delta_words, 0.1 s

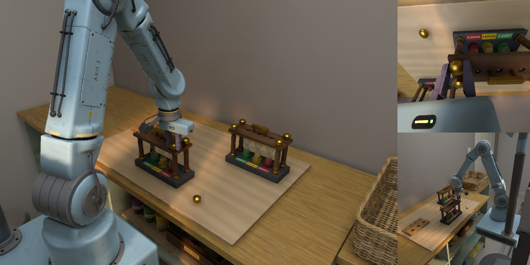R -92 448 809, 0 100 0, -85 0 52, 25. Base. Camera 614, 0 45 89, 100 1 0

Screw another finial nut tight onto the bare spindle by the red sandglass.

R right 5 down 2 away 4 cw 29 close 25 B500500500
